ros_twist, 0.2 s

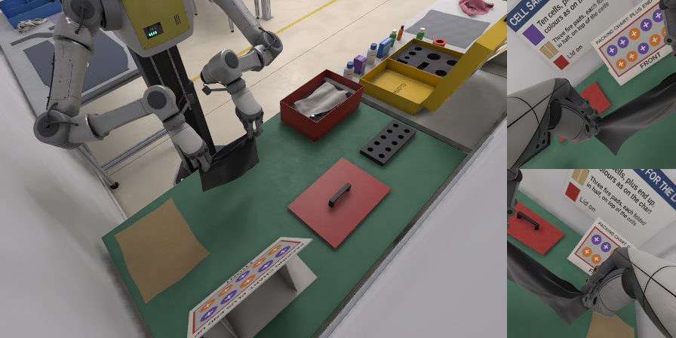R 619 -216 1085, 0 0 -100, 100 -3 0, 0, tips 17 42 133, 26 57 136, 6 61 134, -11 47 60. L 625 -21 1084, 0 0 -100, -100 3 0, 0, tips 18 -46 134, 26 -58 137, 6 -62 133, -11 -47 60. Base. Camera 1172 -386 1727, -52 33 -79, 65 75 -11

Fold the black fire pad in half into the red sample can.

right_twist: {linear: {x: 0.030, y: 0.135, z: 0.037}, angular: {x: 0.00, y: 0.00, z: 0.02}}
right_gripper: {position: 0.000}
right_thumb: {thumb_x: 0.000, thumb_y: 0.000, thumb_z: 0.000}
right_index: {index_x: 0.000, index_y: 0.000, index_z: 0.000}
right_middle: {middle_x: 0.000, middle_y: 0.000, middle_z: 0.000}
right_ring: {ring_x: 0.000, ring_y: 0.000, ring_z: 0.000}
left_twist: {linear: {x: 0.029, y: 0.134, z: 0.038}, angular: {x: 0.00, y: -0.01, z: 0.02}}
left_gripper: {position: 0.000}
left_thumb: {thumb_x: 0.000, thumb_y: 0.000, thumb_z: 0.000}
left_index: {index_x: 0.000, index_y: 0.000, index_z: 0.000}
left_middle: {middle_x: 0.000, middle_y: 0.000, middle_z: 0.000}
left_ring: {ring_x: 0.000, ring_y: 0.000, ring_z: 0.000}
cmd_vel: {linear: {x: 0.000, y: 0.000}, angular: {z: 0.00}}
